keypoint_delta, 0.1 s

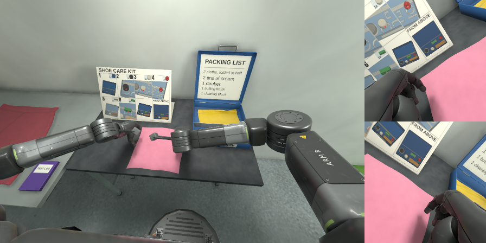R -24 580 363, -9 100 1, 10 0 100, 41, tips 15 8 125, 16 85 125, 6 43 74, -10 40 66, -22 39 60. L -226 565 388, 9 100 0, -9 1 -100, 41, tips 15 -8 124, 15 -85 125, 6 -43 74, -10 -40 66, -22 -39 60. Base. Head 5 48. Camera 632, 0 75 66, 100 0 0

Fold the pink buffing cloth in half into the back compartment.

R500500500501500505500500496t500500499i500500500m500500500r500500499l500500500 L501515493501501504500501495t500500500i500500500r500500499l500500499 B500500500
